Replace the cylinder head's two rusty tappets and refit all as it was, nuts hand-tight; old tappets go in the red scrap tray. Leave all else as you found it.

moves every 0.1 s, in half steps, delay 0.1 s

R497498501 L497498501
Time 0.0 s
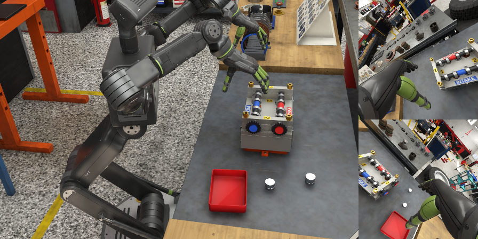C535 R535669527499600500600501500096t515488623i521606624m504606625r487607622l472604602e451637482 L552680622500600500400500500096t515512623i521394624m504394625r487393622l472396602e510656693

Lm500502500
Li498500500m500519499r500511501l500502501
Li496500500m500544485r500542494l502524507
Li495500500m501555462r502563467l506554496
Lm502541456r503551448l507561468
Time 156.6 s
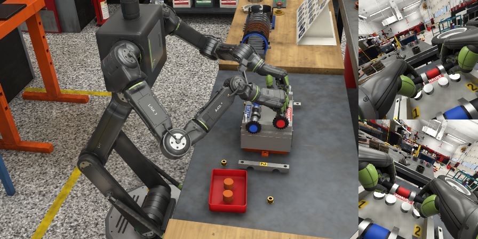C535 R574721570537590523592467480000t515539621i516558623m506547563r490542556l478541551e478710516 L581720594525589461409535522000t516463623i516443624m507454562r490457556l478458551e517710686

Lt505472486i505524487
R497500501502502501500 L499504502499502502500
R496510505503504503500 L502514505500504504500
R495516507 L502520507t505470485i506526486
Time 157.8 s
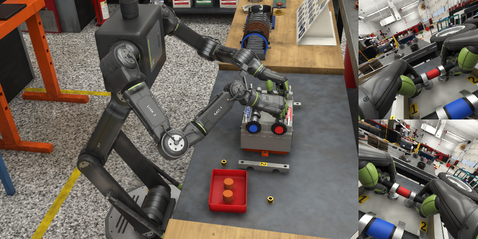C535 R574728571537590523592468478000t516539622i517558623m506547563r490542556l478541551e477713518 L581726594523589462409534524000t516463622i516443624m507453562r490457556l478458551e516711687

R497508501t500496500i499504500 Lt500504500i500497499
Rt500489501i499509500m500498503r500499502l500499501 L497518501t499512501i499491500m500501502r500501502l500501501
Rt500486502i499512501m500499504r500497503l500499504 Lt499515503i499488501m500503506r501503503l501502505
Rt500488502i499509501m500498507r500499506l500499503 Lt498518503m499503510r500502506l500501504
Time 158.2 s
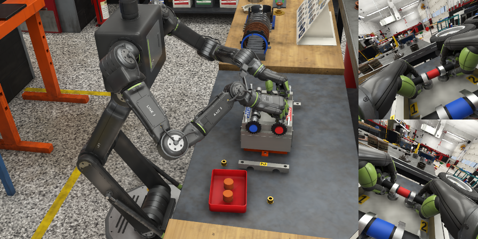C535 R574728571537590523592468478010t515531622i516566624m506546564r490541557l478541552e477713518 L581726594523589461409534524006t517465621i516436624m507454563r490458557l478459552e516711687

Rt500495501i500502501m500497511l501499505 Lt498517503i500496501m499501508r500501504l501501506
Rt500497501m500497509r500499503l501499504 Lt499505501m499500506
Rt500499501m500499509r500500502l501499504 Lm500500506r500500502l501501503
Rm500501508r500500502l500500502 Lm500500506r500500502
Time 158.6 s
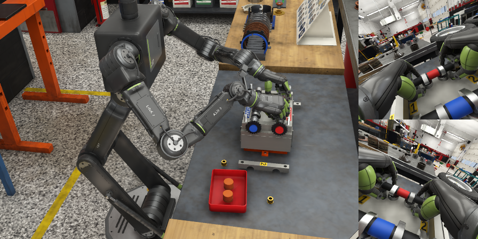C535 R574727571537590523592468478019t515523624i516571625m506542572r490540563l479539557e477713518 L581727595523589461409534523021t515478624i515429625m506456569r490460562l479460558e516712687

Rr500501503l500500502 Lm500500507r500500502
R501496498i499500500m500502507r500500502l500500501 L501496498m500499508r500500502l500500501
R501474498m499503507 L501474498t499501500m500499508r500500502
R499436491497490501500m499502505e520462476 L502440505504510500500t500499500m500499507r500500502e527462513
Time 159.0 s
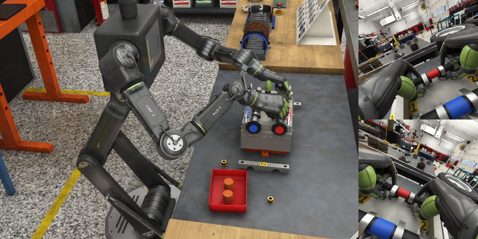C535 R574726571537590523592468478019t515522625i515571625m507543578r490540565l479539560e478712518 L581725595522589461409533523022t515479625i515429625m506457576r490460565l479461559e516711686

R489402483493476502500t500501500m500500497 L502406516507524498500t500497500i499501500m500500499e542434529
R471404454486460503500m500501496 L504412545512538496500t501495499i500503499m500500496
R454432426483446506500m500501496 L509442570517550496500t500498500i499501500
R450468414481438505500m500500498 L512478580519558496500
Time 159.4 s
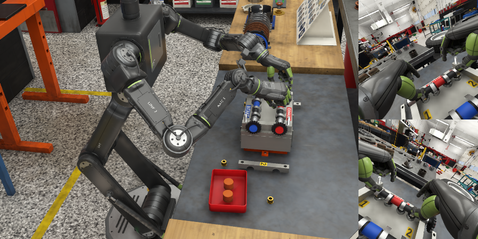C535 R571709564530593523595469500019t515523624i515571625m506544577r490540566l479539560e477697503 L582710601516592464416532544018t515476624i515431625m506456576r490460566l479461560e523696698

R455496418481434505500m500499498 L513506576521564495500m500500499
R461518425480432507500 L515524570521566495500
R465536430478430507500 L516536564521568495500
R468550438479428505500 L512544556522570493500
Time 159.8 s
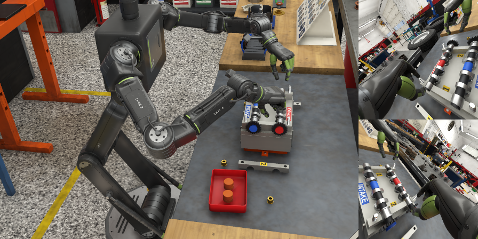C535 R561709547515597520584477549019t515523625i515571625m506544574r490540566l479539560e468687492 L585712617504597475447524581019t515477625i515430625m506456574r490460566l479461560e523686706

R470572450478424507500 L508562550522576493500
R474596458476420506500 L507582548524580492500
R479612470479430505500 L504600538524572494500
R487614484484448502500 L503604525519556495500
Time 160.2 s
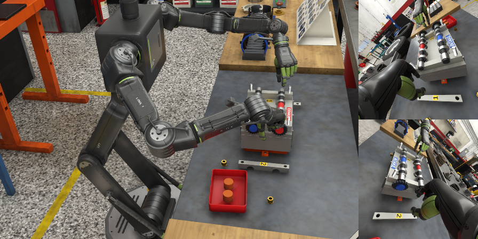C535 R555727536503600509545491589019t515523625i515571625m506544574r490540566l479539560e473690496 L587728628499600491499509600019t515477625i515430625m506456574r490460566l479461560e528688695

R491596495489466502500e529522531 L501588515512536496500
R496566500493480502500e524510522 L497562507508520497500
R497532501496490500500e514506514 L496532505503510497500
R497510501 L497510503
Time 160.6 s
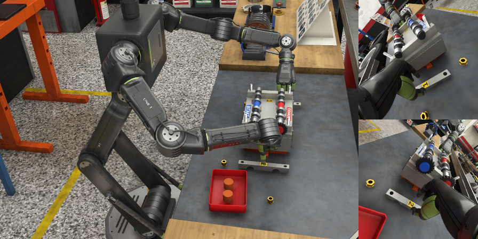C535 R554746534500600502524498597019t515523625i515571625m506544574r490540566l479539560e478693501 L588745631499600499523501597019t515477625i515430625m506456574r490460566l479461560e530690687

R497500501 L497500501
hold
hold
hold
hold
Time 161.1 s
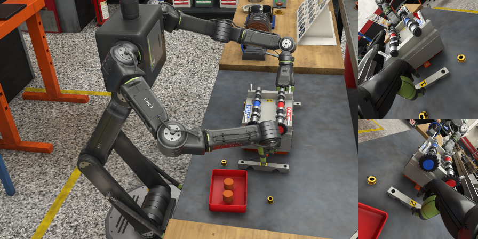C535 R554746534500600502524498597019t515523625i515571625m506544574r490540566l479539560e478693501 L588746631500600499524501597019t515477625i515430625m506456574r490460566l479461560e530691687

R499496502
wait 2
R497514501498500499500 L497512501
R497530501t500505500i500496500 L498526499503500499500t500494500i500505500
R497534501497500501500 L498530499
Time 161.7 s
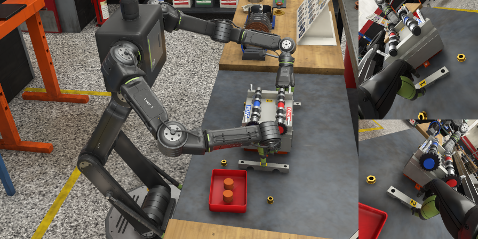C535 R554750534501600501524499597017t515524625i515570625m506544574r490540566l479539560e478695502 L588749631500600500524500597017t515476625i515431625m506456574r490460566l479461560e530692686

R498526499t500505500i500496500 L497524501t500494500i500505500
R497518501t500505500i500496500 L497518501t500495500i501505500
R497510501t500504500i500496500 L497510501t500500499i501505500
R497504501t500499500i500495500 L497504501t500501500i501505500
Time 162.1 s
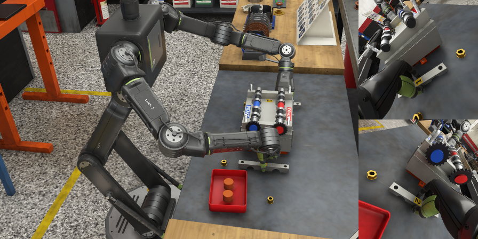C535 R554754534500600500524500597009t515530625i515565625m506544574r490540566l479539560e478696503 L588753631500600500524500597009t515470625i515437626m506456574r490460566l479461560e530693684

Rt500498500i501495500 Lt500496499i500503499
Ri500497500 Lt501490498i501507498m500500498r500499498l500500499
Rt500507499i500496499 Lt502484496i502511496m500500497r500500497l501500497
Rt501513497i501491497m500500497r500500498l500500497 Lt502484495i502513495m500500497
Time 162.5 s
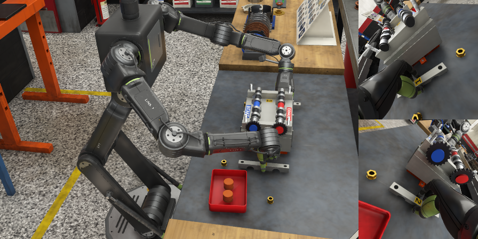C535 R554754534500600500524500597009t515529625i515562626m506544574r490540566l479539560e478696503 L588753631500600500524500597007t515469624i516438625m506456573r490460564l479461559e530693684

Rt501516495i502487495r500500497l501500497 Li502514495m500500497r500500497
Rm500500497 Lt501486496m500500497r500500497l501500498
Rt501514496i502486496m500500497r500500497l501501497 Lm500500497l500500498
R497498501i502487496m500500497r500500497 Lm500500497r500500497l500500498
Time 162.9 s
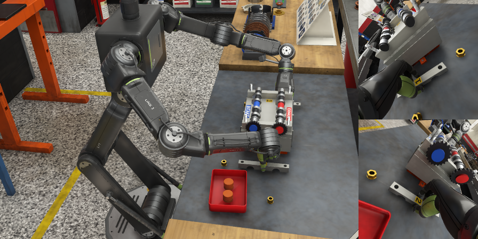C535 R554755534500600500524500597006t515532624i515562625m506544571r491540562l479539556e478696503 L588753631500600500524500597006t515468624i516439625m507456569r490460561l479461556e530693684

Rm500500497l500500498 Lm500500497l500500498
R497494501m500500497r500500497l500500498 L498494499
R497476501 L498476499m500500497r500499498l500499498
R499450502i502486495m500500497r499501497l500501498 L496452499e506478513
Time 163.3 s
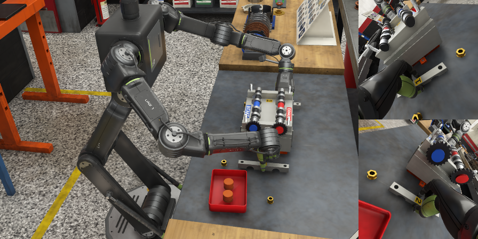C535 R554753534500600500524500597006t515532624i515561625m506544567r491540559l479540553e478696503 L588752631500600500524500597006t515468624i516438625m507456566r490460559l479460553e530693684

R500416504 L494422498e506468524
R499388508m500500497l500501498 L490398494m500499498r500499498l500499498e509462525
R501374515 L484382485
R505372526501498498500t501515496m500501498r500502499l500501499 L478380474500498500500
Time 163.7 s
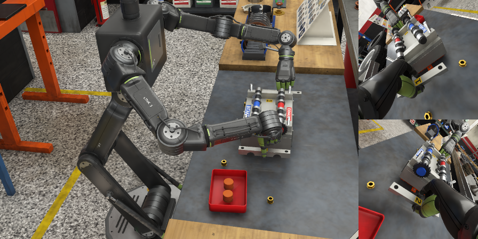C535 R554732536500600500524500597006t515531624i515561625m506544564r490541557l478541551e479688499 L586732629500600500524500597007t515468624i516438625m507455563r490459556l478459551e531685691

R510384547 L467390457r499498499
R514402568e543462517 L455404444498498499500
R519430585e549470528 L449426437
R521458590 L452448442
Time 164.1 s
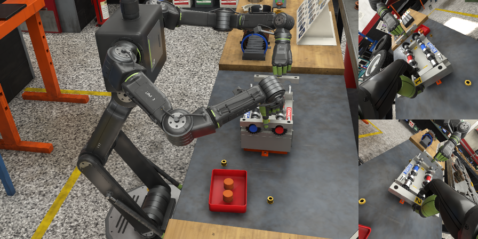C535 R558711549501600500523499597006t515532625i515561625m506545563r490542556l478542551e486681502 L578712618501600500522500597007t515468624i516438625m507455563r490457556l478459551e533680691

R515492570 L463482458499498502500
R508514540 L478504474
R501516515 L489510489
L495502496
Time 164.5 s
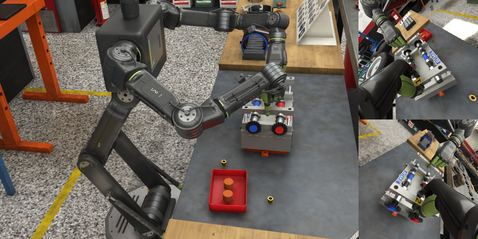C535 R560713559501600500523500597006t515532625i515561625m506545563r490542556l478542551e491682506 L573711612501600500521500598007t515468624i516438625m507455563r490457556l478459551e533680689

hold
hold
hold
hold
R499504502 L497504501503500499500
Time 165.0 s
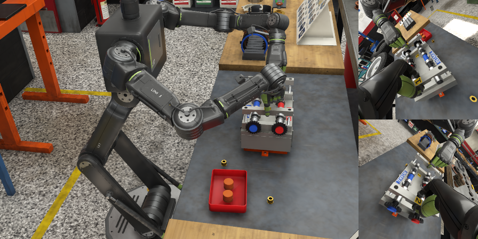C535 R560712559501600500523499597006t515532625i515561625m506545563r490542556l478542551e491682506 L573711612500600500521500598007t515468624i516438625m507455563r490457556l478459551e533681690

R499508502497502501500 L497510501
R497510501 L498512499
R498508499 L498508499
R497508501 L496506500
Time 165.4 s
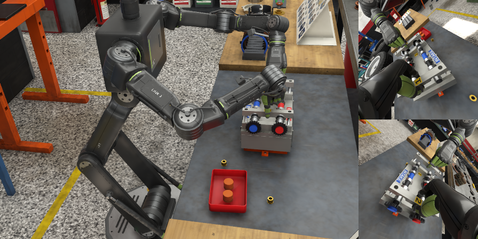C535 R560715559500600499524501597006t515532625i515561625m506545563r490542556l478542551e491683507 L573714612501600501521499598007t515468624i516438625m507455563r490457556l478459551e533682689

R497506501 L496504500
L497502501
hold
hold
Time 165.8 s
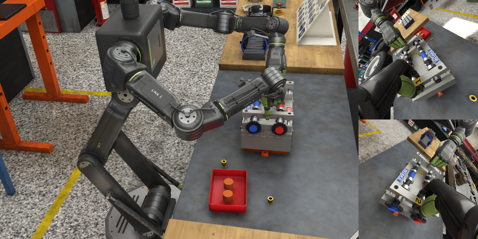C535 R560716559500600499524501597006t515532625i515561625m506545563r490542556l478542551e491683507 L573715612501600501521499598007t515468624i516438625m507455563r490457556l478459551e533682689

hold
hold
hold
R496496500
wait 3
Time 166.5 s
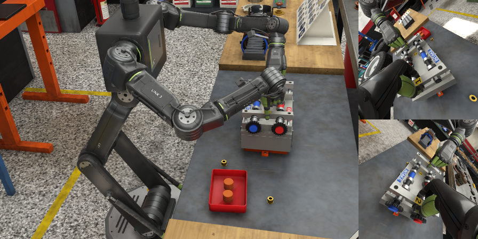C535 R560716559500600499524501597006t515532625i515561625m506545563r490542556l478542551e490683507 L573715612501600501521499598007t515468624i516438625m507455563r490457556l478459551e533682689

R497508501 L497508501
R497518501499500502500 L497518501
R497522501 L497522501502500501500
R498518499 L498520499e500502496
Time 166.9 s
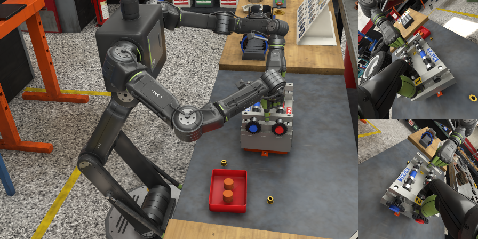C535 R560720559499600499524501597006t515532625i515561625m506545563r490542556l478542551e490685507 L573719612501600501521499598007t515468624i516438625m507455563r490457556l478459551e532684689

R498514499 L498514499
R497510501t502511497i502490497 L497510501t501489497i501510497
R497506501t501504499i501497499 L497504501t500496499i500503499
Rt500499500i500501500 L497500501t500501500i500499500
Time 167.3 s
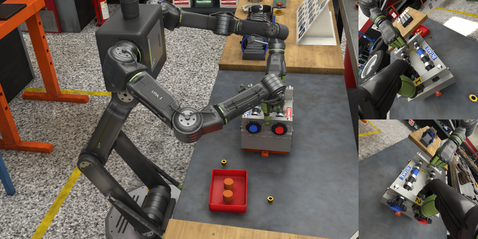C535 R560722559499600499524501597007t515531625i516562625m506545563r490542556l478542551e490686507 L573722612501600502521498598007t515468624i515438625m507455563r490457556l478459551e532684689

Rt499497500i499503500 Lt500503500i500497500
Rt500495500i500504500 Lt500505500i500496500
R498500499t500494500i500505500m500498503r500500503l500498504
Rt500497500i500503500m500499503r500499504l500499503 Lm500501503r500501502l500501501
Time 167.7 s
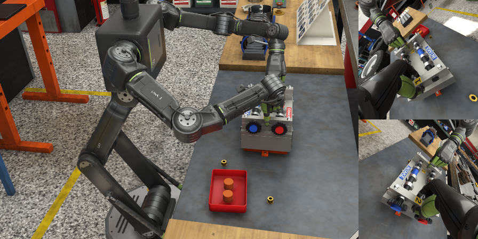C535 R560723559499600499524501597014t515527625i515566625m506545563r490542557l478541552e490686507 L573722612501600502521498598014t515473624i515434625m507455563r490457556l478459551e532684689

Rm500499509r500500505l501498506 L497498501m500501507r501503503l501502505
Rm500499507r500499505l500500503 Li500499500m500502507r500502506l501502505
R497486501m500498504r500500503l500500503 L497488501m500502504r500501504l501502504
R497466501m500500502r500500502l500500502 L497472501m500501504l500500504
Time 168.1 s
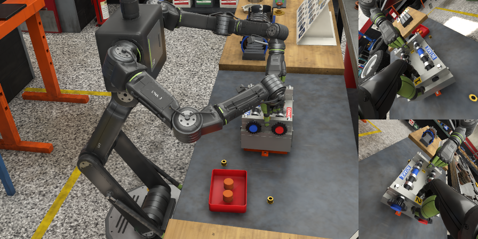C535 R560722559499600499524501597015t515525625i515568625m507542571r490541563l478540557e490686507 L573721612500600502521498598014t515474624i515432625m507457570r490459561l479461556e532684689

R495452485500502500500m500500502r500500502 L504458506498498499500r500500502
R492454460500506500500 L511450517500494500500r500500502l500499503
R489470429501512498500m500501502l501500501 L525462535500490500500t501501500m499499502r500500502l501500502
R487496401501520498500r500499501 L545482556500486500500r500500502
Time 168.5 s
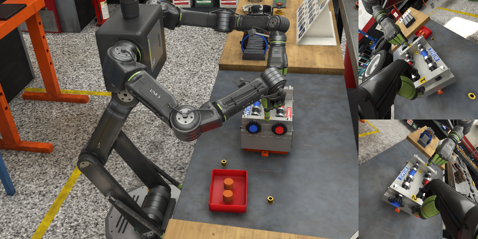C535 R559714551500600499528501596015t515525625i515568625m507543573r490541565l478540559e487682503 L576713615501600501517499598014t515474624i515432625m507457573r490459563l478461559e533680691

R486520381500528500500e445498455 L558506572500478500500t500501500r500500502
R485532378500536500500r500499501l500499501e439502457 L564524579500468500500r500500502
R484538380500542500500e438502461 L563538580498462499500
R484542380500546500500 L559546579498458499500
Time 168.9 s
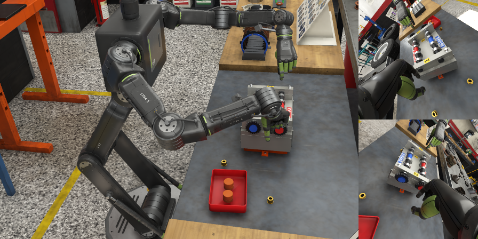C535 R557720525500600500552500586015t515525625i515568625m507543574r490540566l479539560e474682493 L589717631500600501496499600015t515475624i515432625m506457574r490460566l479461560e530680697

R484548382500544500500 L553560572499458497500
R485556389501540498500 L547574561501462498500
R487568401501532498500 L536584546500470500500e489524500
R491580419498524499500 L523584528500478500500e492524493
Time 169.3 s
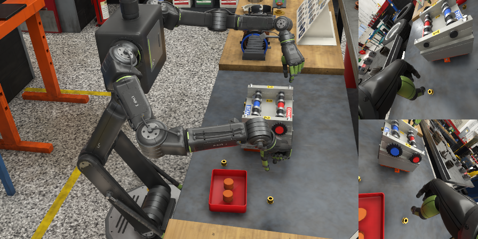C535 R554733501500600501574500567015t515525625i515568625m507543574r490540566l479539560e464685489 L600733645500600500469500595015t515475624i515432625m506457574r490460566l479461560e527685700

R493574446498516499500 L513572516501486498500
R495558474498508499500 L503552508
R497534492498504499500 L499528504499498497500
L497510501
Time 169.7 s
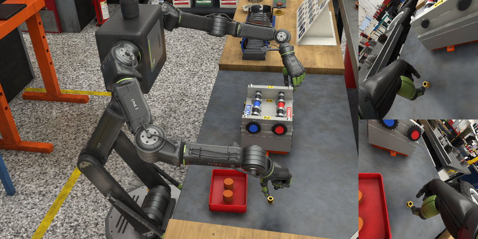C535 R553746493500600500580500560015t515525625i515568625m507543574r490540566l479539560e463689491 L602745647501600500462500593015t515475624i515432625m506457574r490460566l479461560e526689699

R499500504500500500500 L497500501500498500500
hold
hold
R497512501 L497512501
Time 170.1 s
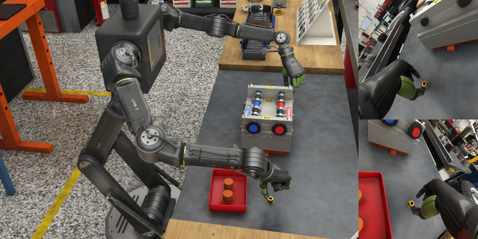C535 R553746493500600500580500560015t515525625i515568625m507543574r490540566l479539560e463689491 L602745647500600500462500592015t515475624i515432625m506457574r490460566l479461560e526690699

R495526502 L497526501
R495530502 L497530501
R496524500t500506500i500495500 L499524502t500495500i500504500
R497516501 L497518501
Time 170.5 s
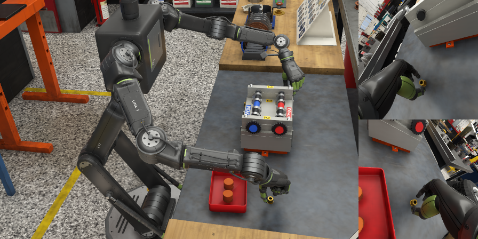C535 R553752493500600500580500560014t515527625i515567625m507543574r490540566l479539560e464691492 L602751647500600500462500592014t515474624i515432625m506457574r490460566l479461560e525692697

R499510502t500506500i500495500 L497512501t500495500i500504500
Rt500506499i500495499 L497504501t500496500i500505500
R497500503t502520493i503480493m500500498r500500498l500501498 Lt500494498i500507498l500500499
Rt501507498i501493498m500500499r500500499l500500499 Lt503476491i504524491m500500498r500500498l500500498
